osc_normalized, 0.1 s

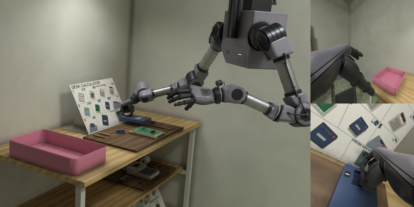R 444 -626 830, 0 0 -100, 57 -82 1, 0, tips 15 37 108, 22 55 110, 5 44 67, -11 40 59, -27 38 54. L 436 250 1125, 61 -53 -59, -79 -33 -52, 96, tips 15 12 123, 26 -105 124, 5 -106 125, -16 -106 122, -40 -102 103. Base. Camera 955 1629 1433, -29 -93 -21, -96 28 7

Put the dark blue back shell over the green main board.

[-0.011, 0.116, 0.030, -0.004, -0.003, -0.001, 1.00, 0.000, 0.000, 0.000, 0.000, 0.000, 0.000, 0.000, 0.000, 0.000, 0.000, 0.004, -0.007, 0.000, 0.004, -0.007, 0.000, 0.000, 0.000, 0.000, 0.000, 0.000, -1.00, 0.000, 0.000, 0.000, 0.000, 0.000, 0.000, 0.000, 0.000, 0.000, 0.000, 0.000, 0.000, 0.000, 0.000, 0.000, 0.000, 0.000, 0.000]
